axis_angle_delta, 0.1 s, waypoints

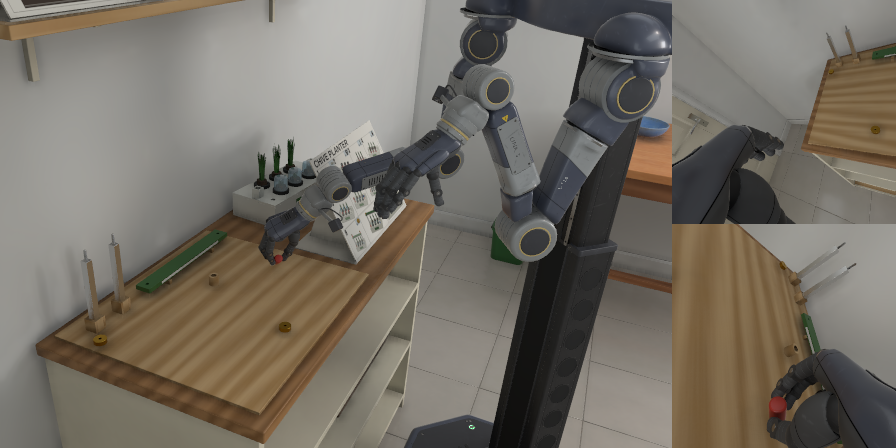R 551 -264 67, 8 -26 -96, 100 7 6, 15, tips 15 30 125, 24 61 126, 6 59 126, -10 41 59, -21 41 53. L 428 146 384, 0 0 -100, -100 0 0, 96, tips 15 12 123, 21 -106 124, 4 -106 125, -13 -107 122, -28 -104 102. Base. Camera 924 1025 835, -34 -83 -45, -93 35 5

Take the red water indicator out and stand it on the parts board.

right position: -0.3 1.2 0.7; rotation: 0.95 0.20 0.24 5.3; gripper: 0.1; thumb: 0.1 1.0 -0.3; index: -0.1 -0.4 -0.1; middle: 0.0 -0.4 -0.2; ring: 0.0 0.1 -0.1; little: 0.0 0.0 0.0
left position: 0.0 0.0 0.0
base: 0.0 0.0 0.0
